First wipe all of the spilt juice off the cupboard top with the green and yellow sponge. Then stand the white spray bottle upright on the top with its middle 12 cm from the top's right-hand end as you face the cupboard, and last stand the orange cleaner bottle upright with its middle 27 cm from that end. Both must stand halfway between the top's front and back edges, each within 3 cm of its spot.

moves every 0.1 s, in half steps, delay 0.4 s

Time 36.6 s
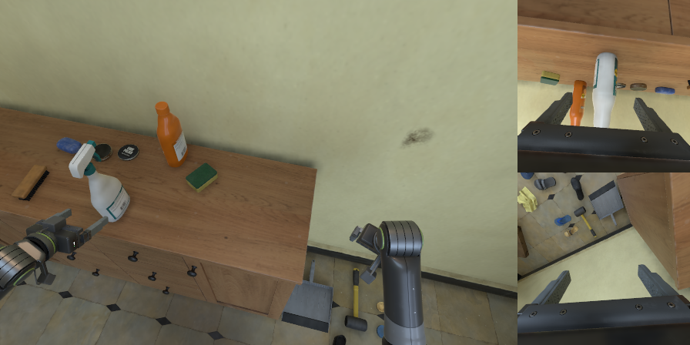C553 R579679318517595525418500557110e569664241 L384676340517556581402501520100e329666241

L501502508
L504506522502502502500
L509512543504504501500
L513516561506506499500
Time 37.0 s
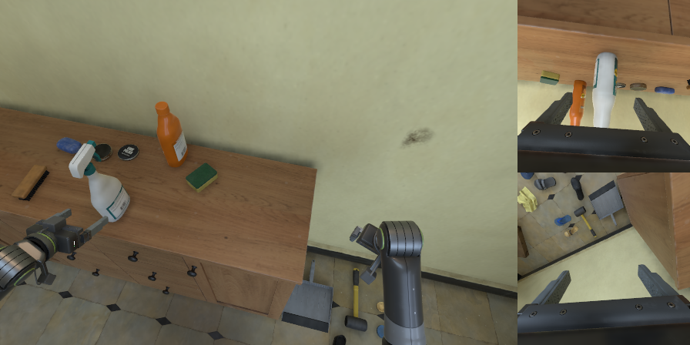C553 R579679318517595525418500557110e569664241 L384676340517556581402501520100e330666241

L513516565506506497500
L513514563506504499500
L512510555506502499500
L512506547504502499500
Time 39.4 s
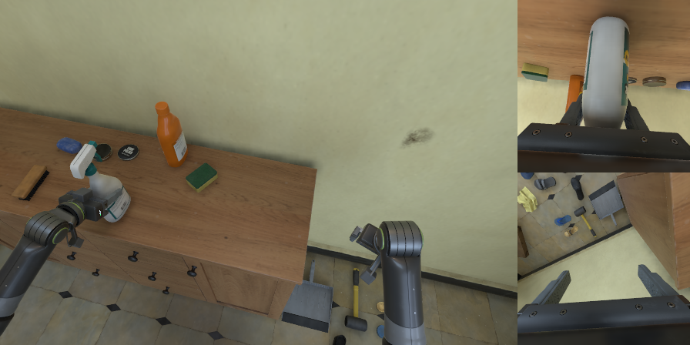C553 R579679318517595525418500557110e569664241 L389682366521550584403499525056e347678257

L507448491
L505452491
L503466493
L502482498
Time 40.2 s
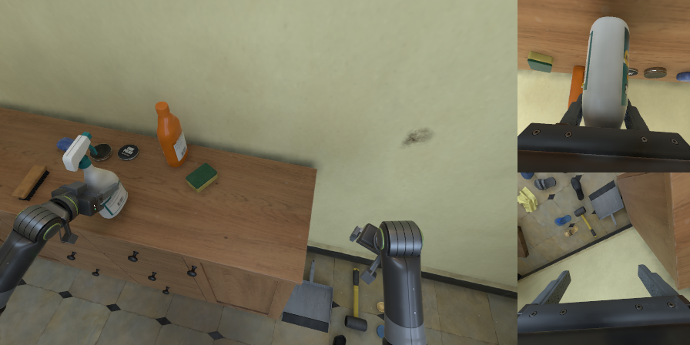C553 R579679318518595525418500557110e569664241 L391672364522551583403500525056e343674261

hold
L501492496
hold
hold
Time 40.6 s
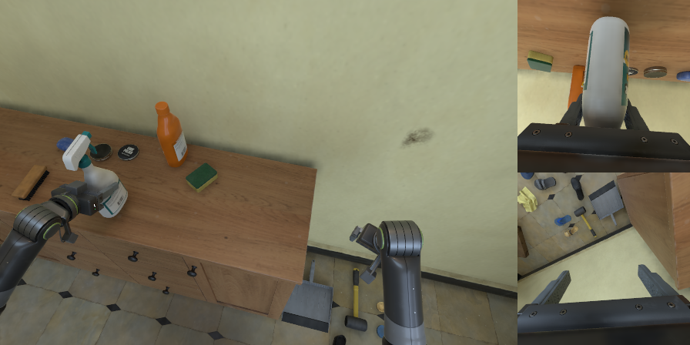C553 R579679318517595525418500557110e569664241 L391672365522551584403500525056e343674262

L501494496
hold
hold
L513494496502504500500
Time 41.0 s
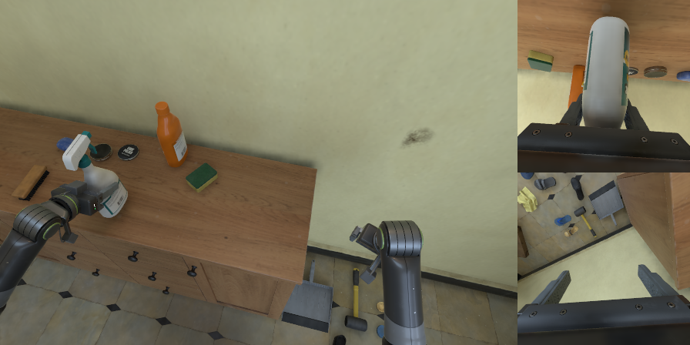C553 R579679318517595525418500557110e569664241 L391672365522551584403500525056e343674262

L530494497502508502500
L556492496500514502500
L579492497500520500500
L597492495502524498500
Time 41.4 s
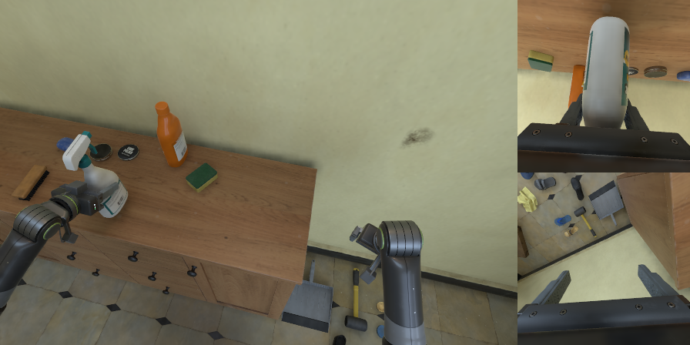C553 R578679318517595525418500557110e569664241 L391672365522550584403500525056e343674262

L605492494500526498500
L606490492500528500500
L606490494502528500500
L606492494500526498500
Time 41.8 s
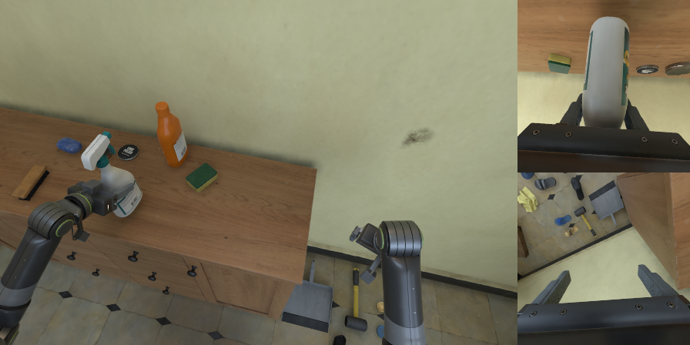C553 R579679318518595525418500557110e569664241 L405672365531551580407499537056e353680265

L606492492500526498500
L604492492500528500500
L604492492500528500500
L604490492502528498500
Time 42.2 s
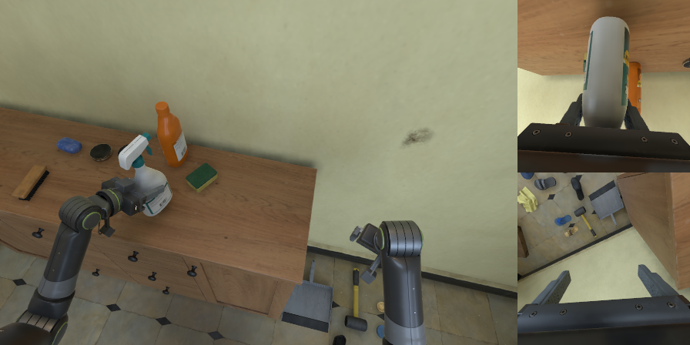C553 R579679318517595525418500557110e569664241 L429671364547550572417499555056e375686270

L602492492502528498500
L600492493500526498500
L600492493500526498500
L600492491500528500500
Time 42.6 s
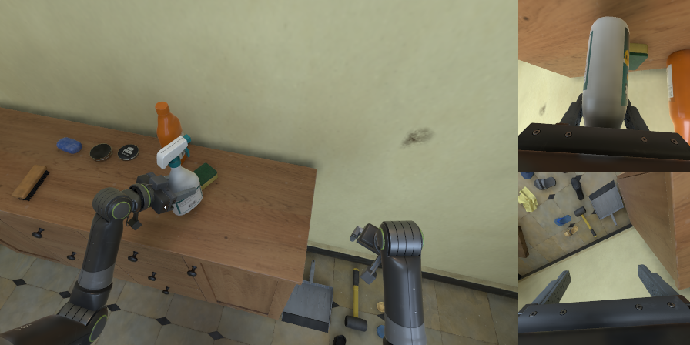C553 R579679318517595525418500557110e569664241 L453670364561551561430499571056e397687275

L600492491500526500500
L600490491500526498500
L598490491500528498500
L596492493500526500500
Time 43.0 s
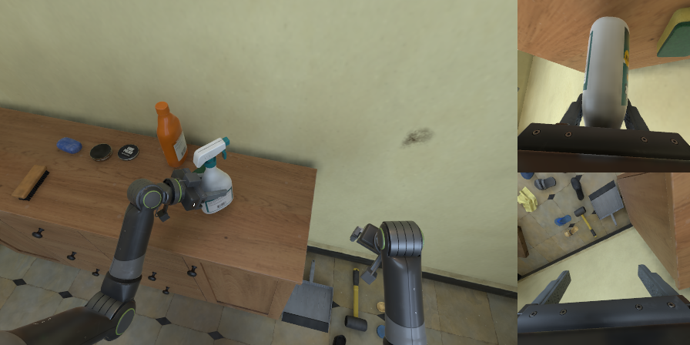C553 R579679318517595525418500557110e569664241 L477670363573550547447499584056e414683279

L596492493500526500500
L590500492500524500500
L576510493500520498500
L544530494498512498500
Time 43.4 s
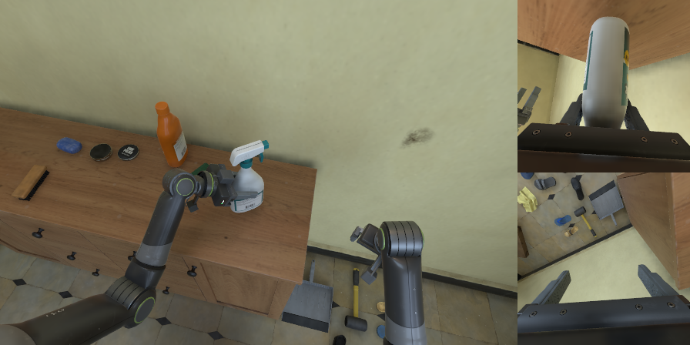C553 R579679318517595525418500557110e569664241 L500669362581551530466499594056e427675284

L514544498500506500500
L496542499500502500500
L492530499
L494520499
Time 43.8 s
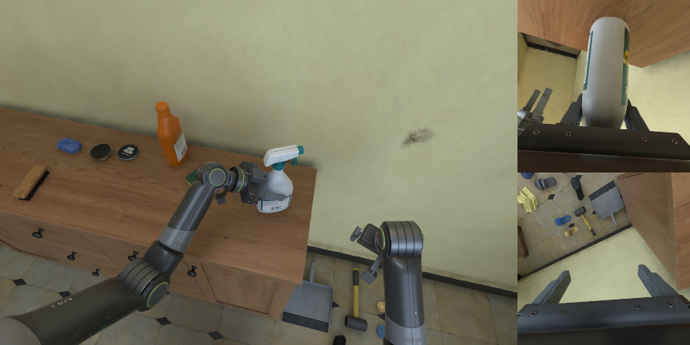C553 R579679318517595525418500557110e569664241 L520672361585551516482499598056e436665291

L496514499
hold
hold
hold
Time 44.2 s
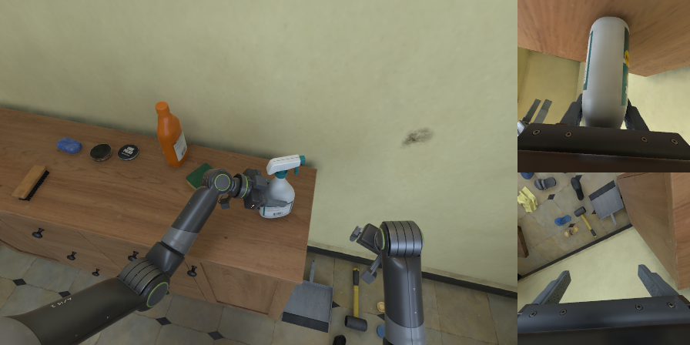C553 R579679318517595525418500557110e569664241 L521681361585551514484499599056e436665291

hold
L496494499
hold
hold
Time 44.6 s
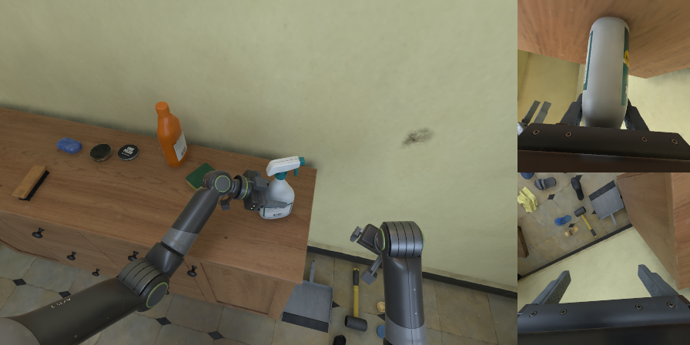C553 R579679317517595525418500557110e569664241 L521682361585551514484499599056e435665291

hold
L495494497
hold
hold
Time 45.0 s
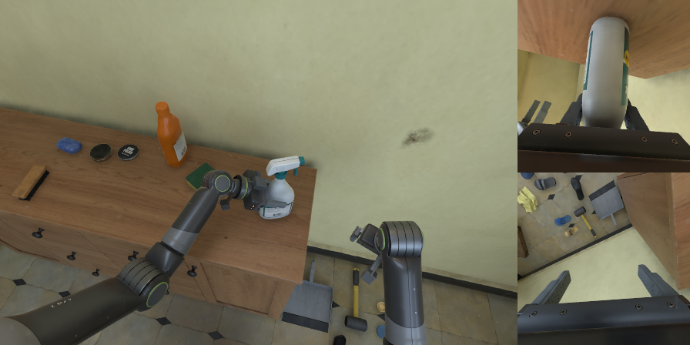C553 R579679318517595525418500557110e569664241 L521682361585551514484500599056e435666291

hold
L497494496500500500540
L498498498500500500540
L498498498500500500540
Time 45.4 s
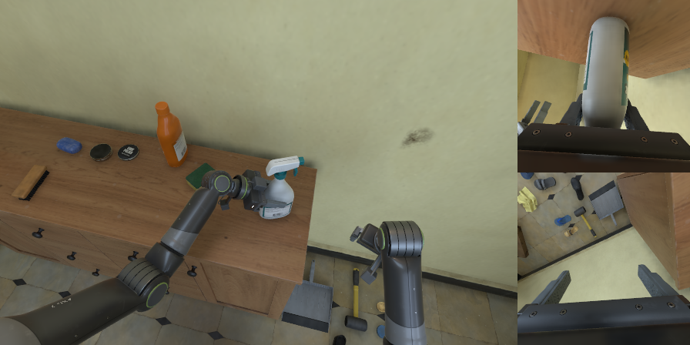C553 R579679318517595525418500557110e569664241 L520682361585551514484500599056e435666291

L497498496500500500540
L497496496500500500540
L497498496500500500536
hold
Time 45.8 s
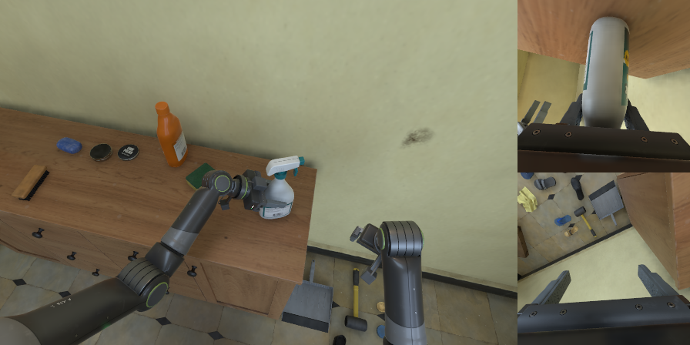C553 R579679318517595525418500557110e569664241 L520682361585551514484500599056e435666291

hold
hold
hold
hold
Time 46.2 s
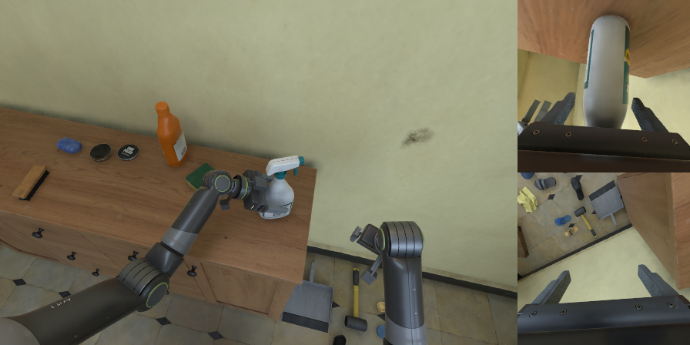C553 R579679317517595525418500557110e569664241 L521682361585551514484500599096e435666291

L489500498
L479500496
L458496491
L437490487
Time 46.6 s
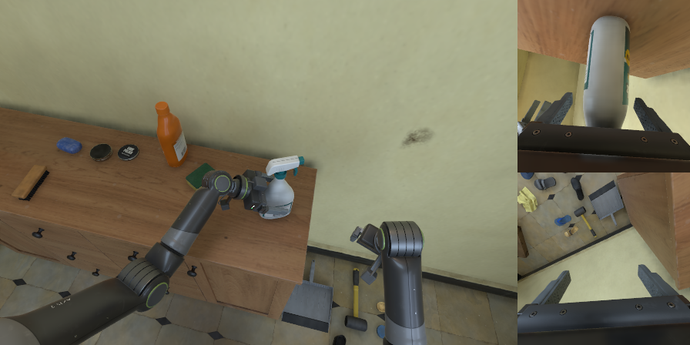C553 R579679318517595525418500557110e569664241 L521682361585551514484500599100e435666291

L421486487
L415484488500498500500
L412484495500492500500
L410482508498484500500
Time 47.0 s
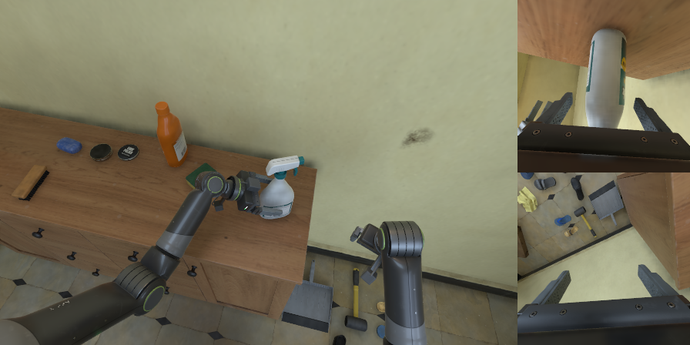C553 R579679318517595525418500557110e569664241 L514682360585551514484500599100e433668290

L414482521498476500500
L420484532500470502500
L426486539500466502500
L428486539500464500500
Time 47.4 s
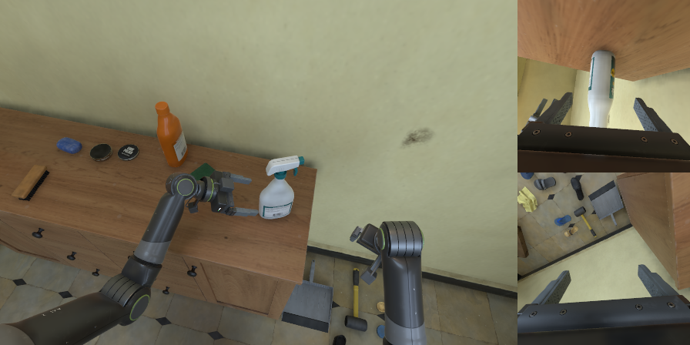C553 R579679318517595525418500557110e569664241 L495678358584551518479500598100e423676286

L428486539500464500500
L428486539498464502500
L428486539498464502500
L427486537500464502500
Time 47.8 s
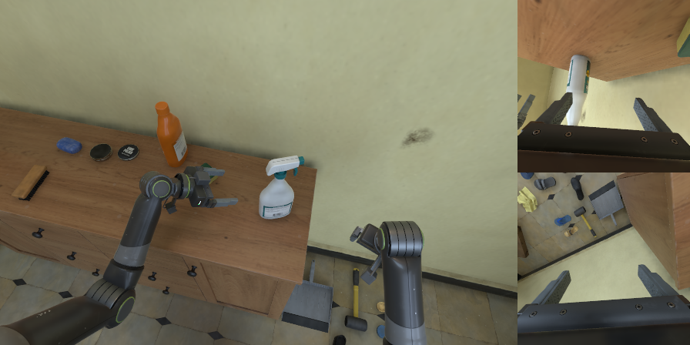C553 R579679318517595525418500557110e569664241 L478675366577552537456500590100e413680285

L425486537500464502500
L425486537498464500500
L425486537498464500500
L423486536500462502500
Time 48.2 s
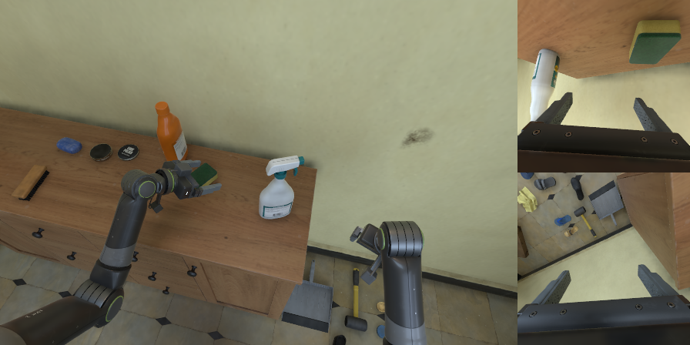C553 R579679318517595525418500557110e569664241 L462672375563553556433500575100e406681285

L423486536500462502500
L425486535498464500500
L429486533498466500500
L434488528498468502500
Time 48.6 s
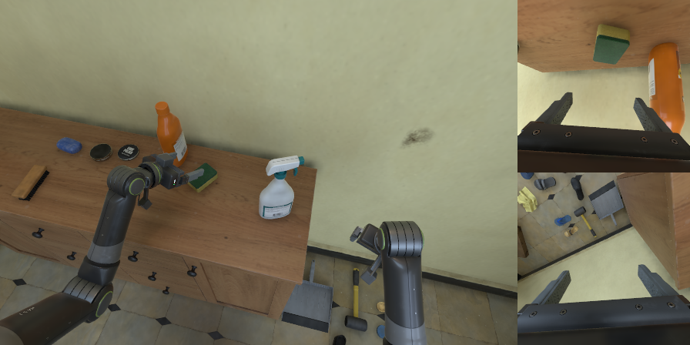C553 R579679318517595525418500557110e569664241 L446670383545555571416500554100e399680287

L447490521500476502500
L466492514500484500500
L481496505500492500500
L492498499
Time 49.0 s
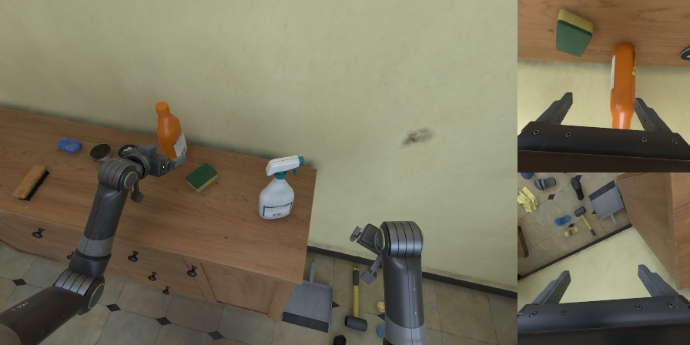C553 R579679318517595525418500557110e569664241 L430667391524556579404500529100e394678291

hold
hold
hold
hold
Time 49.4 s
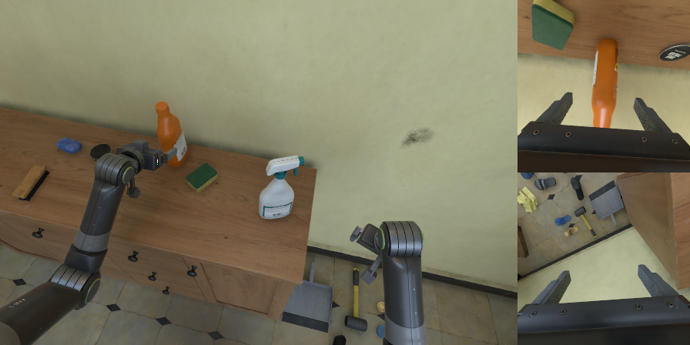C553 R579679318517595525418500557110e569664241 L424666393516556581402500519100e391676293

hold
L498500500
hold
hold
